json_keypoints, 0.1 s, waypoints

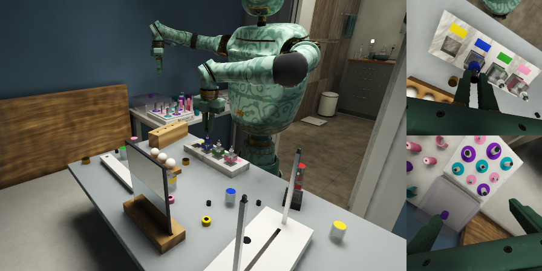R 377 -465 1056, -1 0 -100, 42 91 0, 110. L 412 140 927, 0 0 -100, -49 87 0, 13. Base. Camera 853 869 1275, -46 -79 -41, -87 49 2
{"right": {"points": [378.0, -465.7, 1175.6, 349.4, -524.1, 1055.6, 404.2, -406.2, 1055.5]}, "left": {"points": [411.7, 139.6, 1047.1, 404.2, 154.1, 927.1, 420.2, 125.8, 927.1]}, "base": [0.0, 0.0, 0.000]}

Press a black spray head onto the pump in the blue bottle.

{"right": {"points": [377.9, -465.2, 1174.9, 349.4, -523.7, 1054.9, 404.2, -405.8, 1054.8]}, "left": {"points": [411.6, 141.8, 1037.2, 407.9, 150.4, 917.2, 417.6, 132.9, 917.3]}}
